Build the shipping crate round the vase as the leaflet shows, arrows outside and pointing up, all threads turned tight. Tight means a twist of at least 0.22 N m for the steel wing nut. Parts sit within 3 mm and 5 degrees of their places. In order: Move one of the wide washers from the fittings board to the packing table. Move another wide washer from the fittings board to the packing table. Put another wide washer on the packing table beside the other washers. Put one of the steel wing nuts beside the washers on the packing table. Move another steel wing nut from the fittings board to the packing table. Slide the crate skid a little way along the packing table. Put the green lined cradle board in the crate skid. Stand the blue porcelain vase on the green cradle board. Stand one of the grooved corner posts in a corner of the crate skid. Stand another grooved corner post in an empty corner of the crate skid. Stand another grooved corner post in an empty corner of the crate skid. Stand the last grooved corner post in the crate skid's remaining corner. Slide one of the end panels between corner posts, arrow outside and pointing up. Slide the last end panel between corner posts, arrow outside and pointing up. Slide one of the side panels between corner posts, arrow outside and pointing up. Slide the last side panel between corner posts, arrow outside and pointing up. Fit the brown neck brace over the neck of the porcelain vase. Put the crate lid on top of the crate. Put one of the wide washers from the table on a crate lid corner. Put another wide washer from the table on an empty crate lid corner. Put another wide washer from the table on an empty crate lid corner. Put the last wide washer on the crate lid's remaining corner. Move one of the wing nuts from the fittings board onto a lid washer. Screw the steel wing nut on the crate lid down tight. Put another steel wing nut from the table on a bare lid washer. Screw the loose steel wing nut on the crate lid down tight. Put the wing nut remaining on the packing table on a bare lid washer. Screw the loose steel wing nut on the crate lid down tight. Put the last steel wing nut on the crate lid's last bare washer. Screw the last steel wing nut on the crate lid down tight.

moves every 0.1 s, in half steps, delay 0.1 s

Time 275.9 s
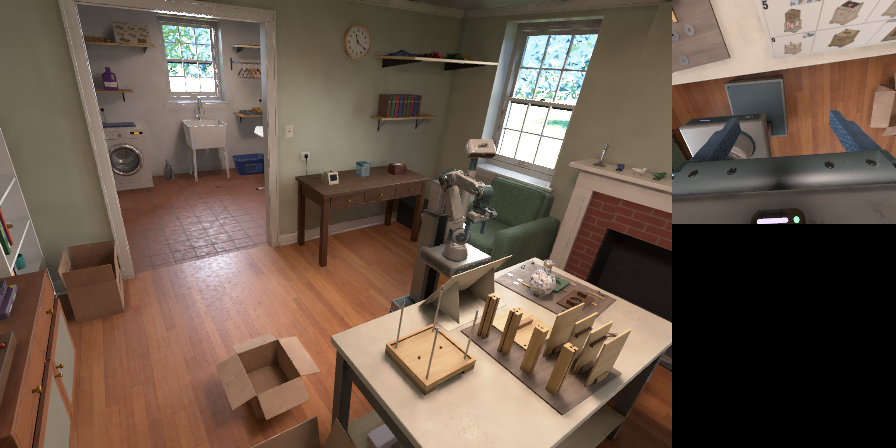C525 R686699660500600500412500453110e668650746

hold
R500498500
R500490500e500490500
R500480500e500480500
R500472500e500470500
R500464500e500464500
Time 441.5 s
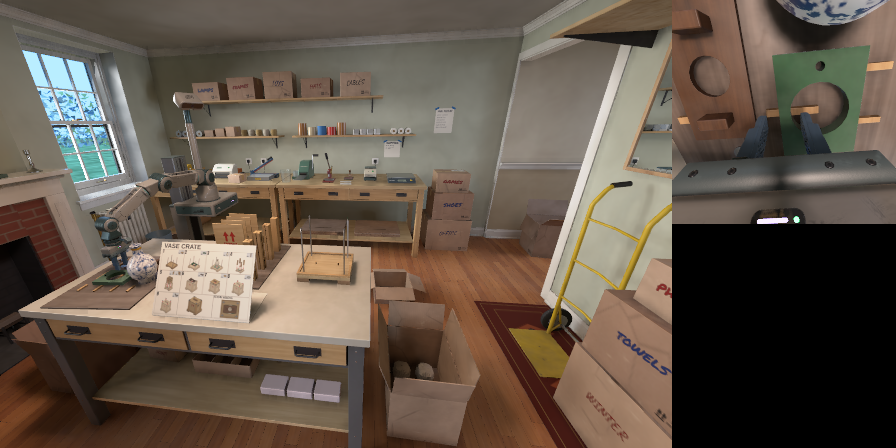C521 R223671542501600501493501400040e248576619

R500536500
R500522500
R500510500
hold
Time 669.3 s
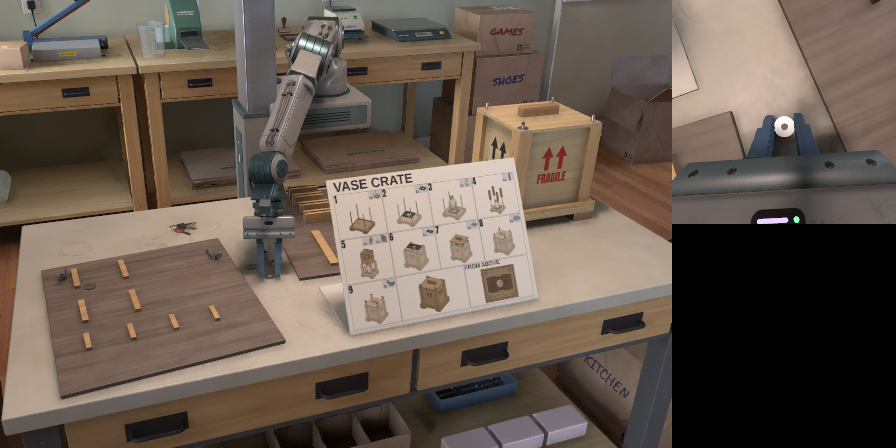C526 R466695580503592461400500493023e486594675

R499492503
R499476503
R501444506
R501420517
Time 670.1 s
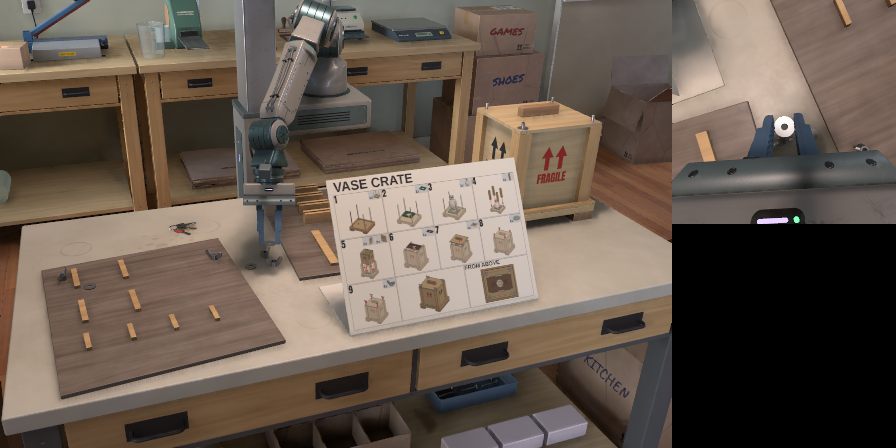C526 R467672587502592461400500493023e489566681

R507400548
R506400550
R506398550
R506398550502502499500
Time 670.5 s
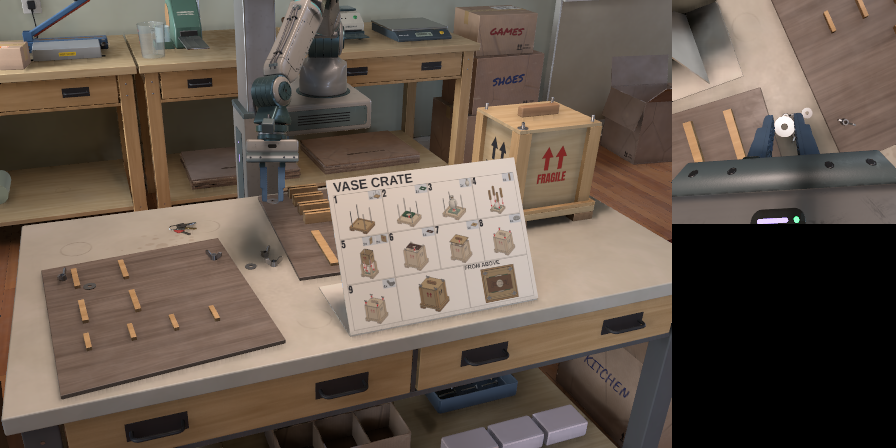C526 R468651597502592461400499492023e493547691

R510402549
R511408548
R519414549
R528424549
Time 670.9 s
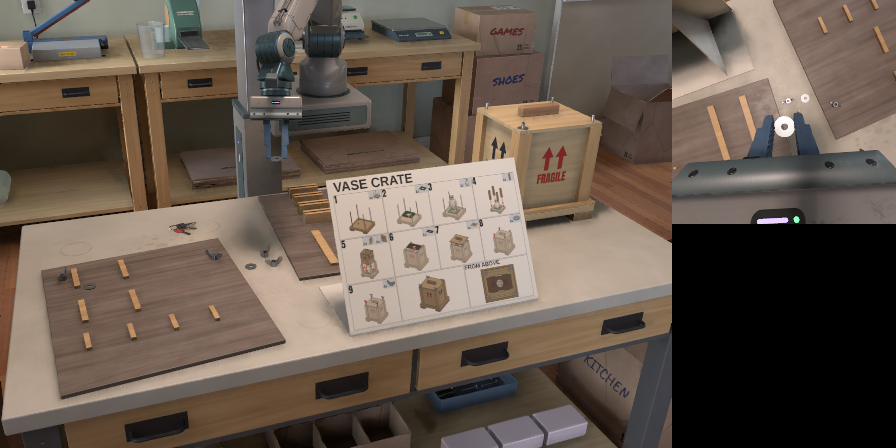C526 R471630607502592461400500493023e497532704

R544438550
R557454550
R570470551
R579484551
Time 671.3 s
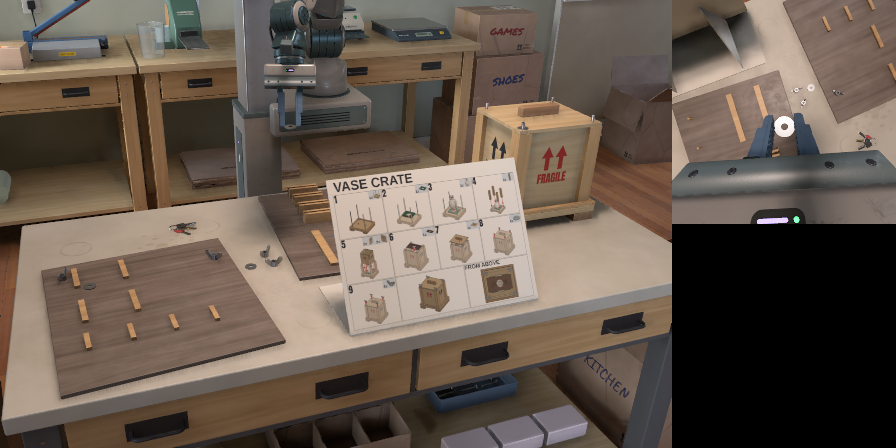C526 R479619616502592461400500493023e501524714

R591494552
R597498551
R597500551499500498500
R595500552
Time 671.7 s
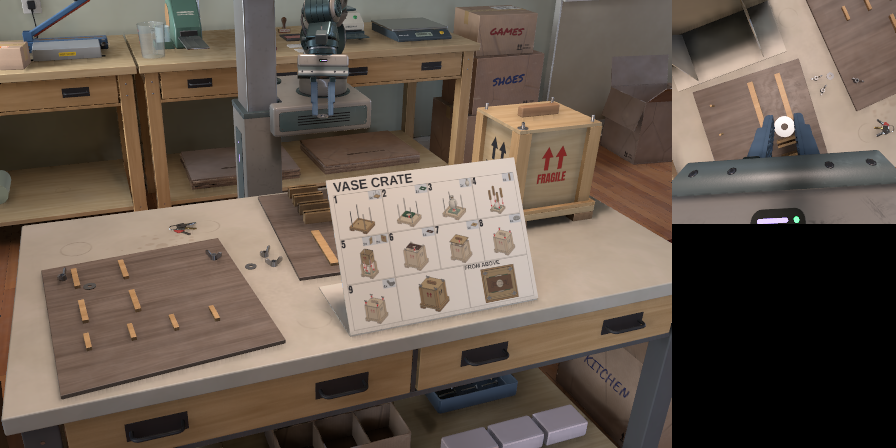C526 R498617626502592461400499493023e509518725

R595500552
R600500552
R600502552
R600500552
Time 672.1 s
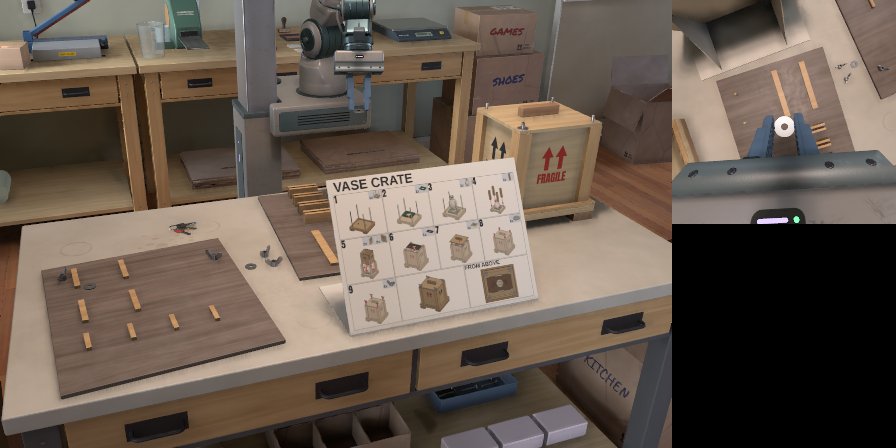C526 R518617637503592461400500493023e516515735

R597500551
R597500551
R597502551
R598500553
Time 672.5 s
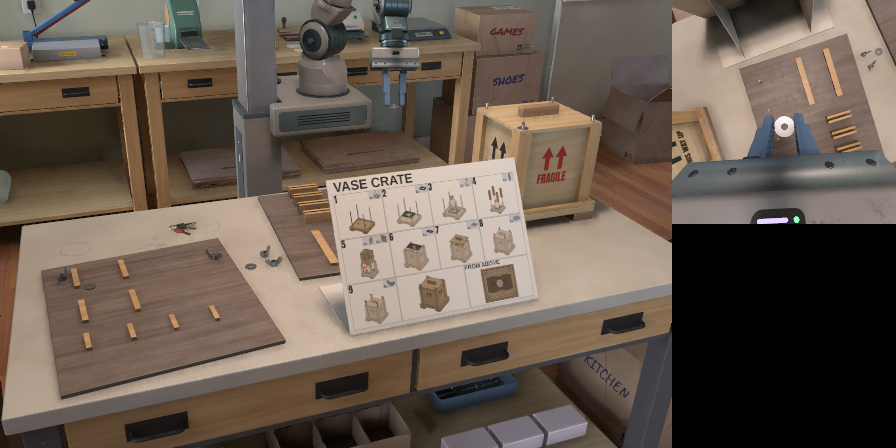C526 R542617649502592461400500493023e525514746

R597500551
R597500551
R597500551
R598500553
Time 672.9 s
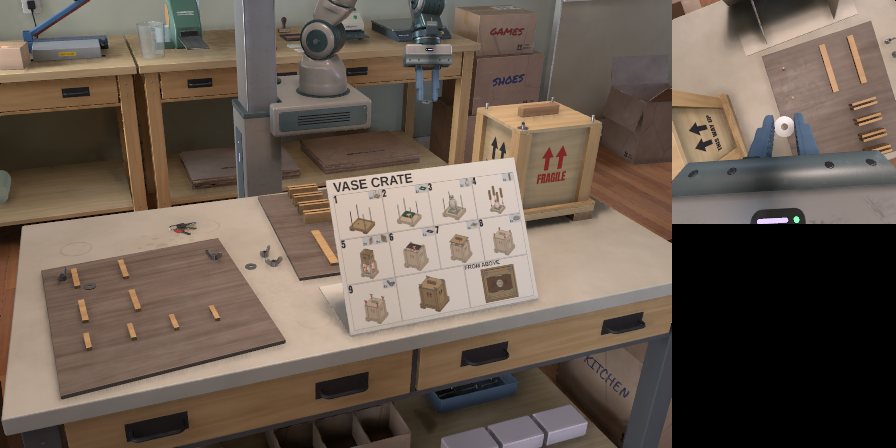C526 R560617659502592461400500493023e532516752

R600498552
R600500552
R597500551
R595500552
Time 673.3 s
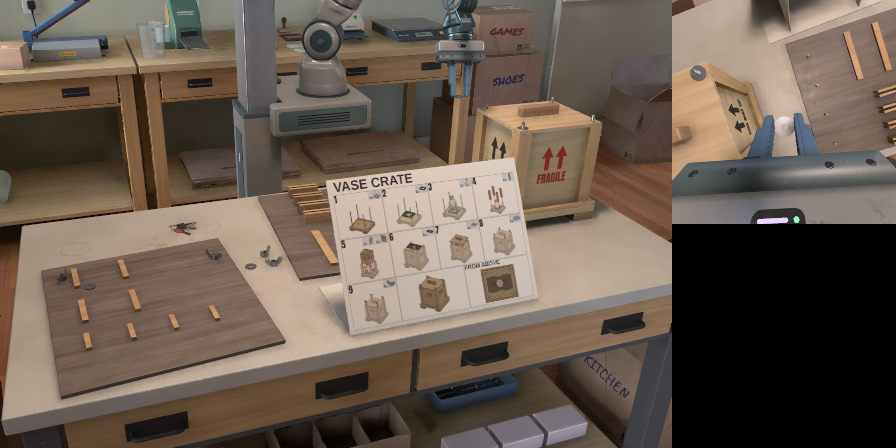C526 R581617670502592461400499493023e541519759

R597500551
R600500552
R600500552
R598498553
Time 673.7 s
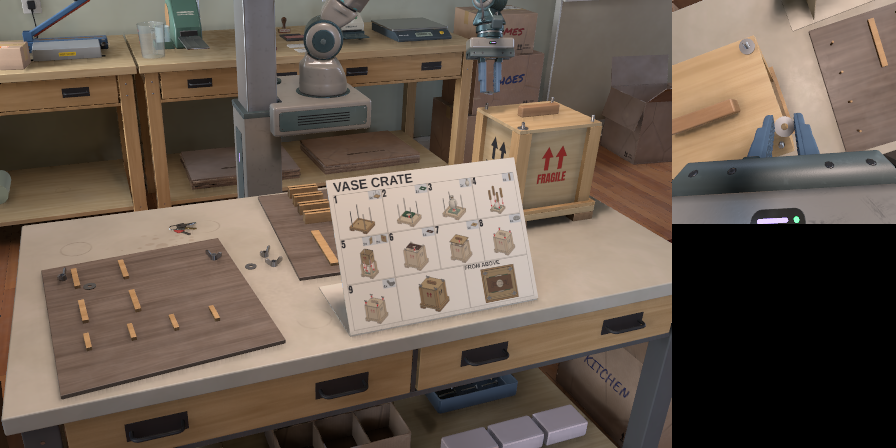C526 R602617680502592461400499493023e550525765

R598498553
R597500551
R597500551
R597498551
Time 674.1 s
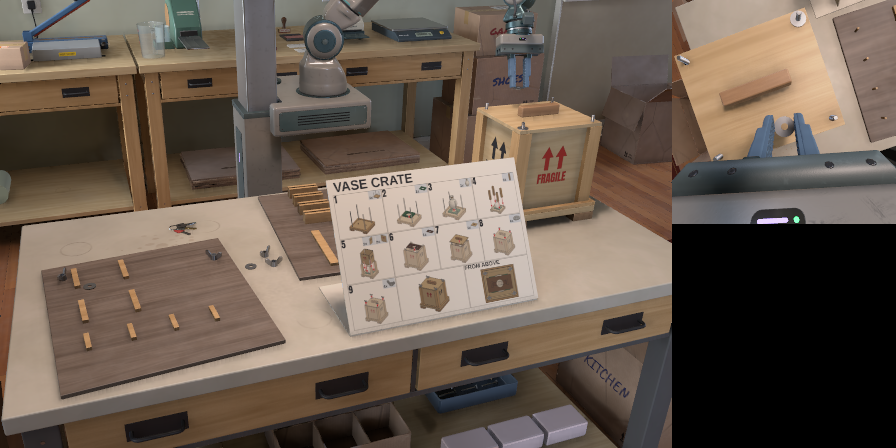C526 R625617693502592461400499493023e562535771

R595498550
R586500546
R564500532
R541500521
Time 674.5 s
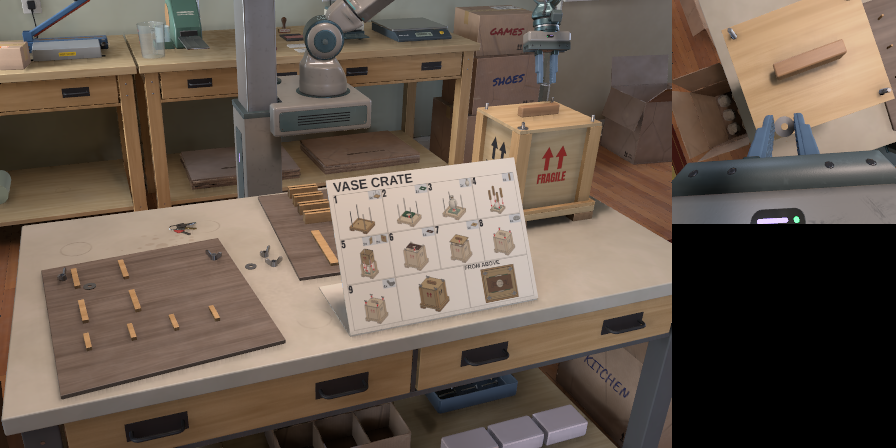C526 R642617702502592461400499493023e568543771

R518500509
R506500504499500498500
hold
hold
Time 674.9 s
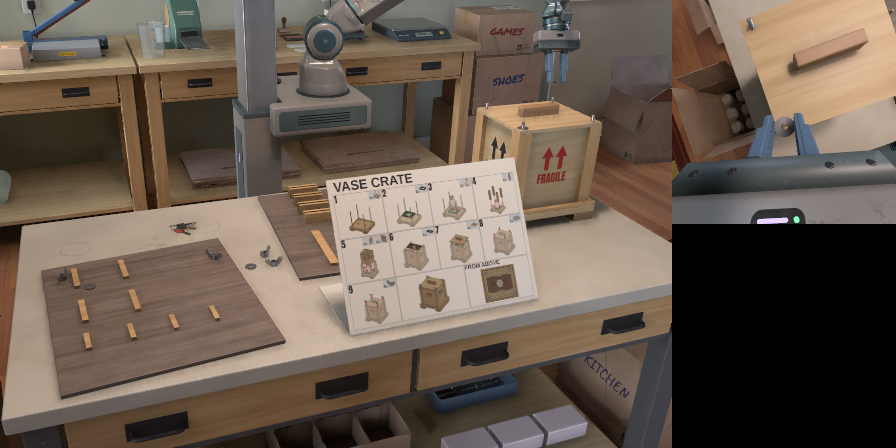C526 R648617704502592461400500493023e571547771

hold
hold
R497500499
hold
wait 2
